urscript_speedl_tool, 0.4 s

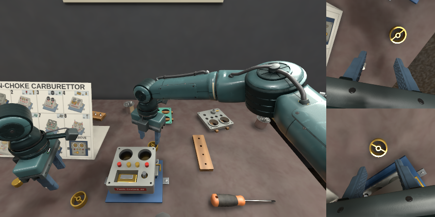R -51 430 382, -1 100 0, 91 1 -42, 54. L -308 411 224, 0 100 0, 23 0 -97, 54. Base. Head 0 37. Camera 518, 0 60 80, 100 0 0

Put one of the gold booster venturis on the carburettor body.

speedl(in_tool([0.045, -0.003, 0.079, 0.00, 0.01, 0.64]), a=5) # right
rq_move(129) # right
speedl(in_tool([0.000, 0.000, 0.000, 0.00, 0.00, 0.00]), a=5) # left
rq_move(131) # left
set_base([0.000, 0.000, 0.000])
set_head([0.00, 0.00])
